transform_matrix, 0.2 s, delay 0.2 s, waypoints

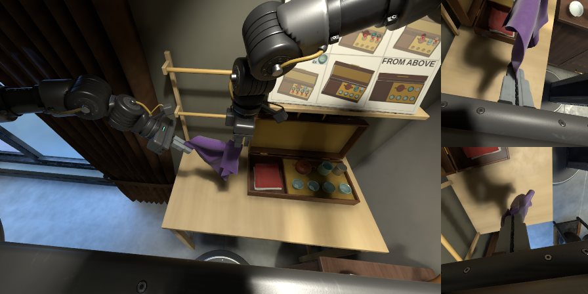R 448 -21 377, -1 6 -100, -100 1 1, 2. L 454 143 320, 3 -69 -72, -100 -4 0, 2. Base. Head 5 52. Camera 125 7 757, 62 5 -78, 8 -100 0
right matrix: -0.008 -1.000 -0.006 0.448 -0.998 0.008 0.065 -0.021 -0.065 0.007 -0.998 0.377; gripper: 0.002
left matrix: 0.031 -0.999 0.032 0.454 -0.723 -0.045 -0.690 0.143 0.690 -0.002 -0.723 0.320; gripper: 0.002
base: 0.000 0.000 0.000
head: 0.079 0.899

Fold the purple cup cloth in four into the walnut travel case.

right matrix: -0.014 -1.000 -0.005 0.446 -0.997 0.014 0.078 -0.030 -0.078 0.006 -0.997 0.371; gripper: 0.005
left matrix: 0.031 -0.999 0.017 0.452 -0.810 -0.035 -0.586 0.157 0.586 0.005 -0.810 0.341; gripper: 0.004
head: 0.065 0.887
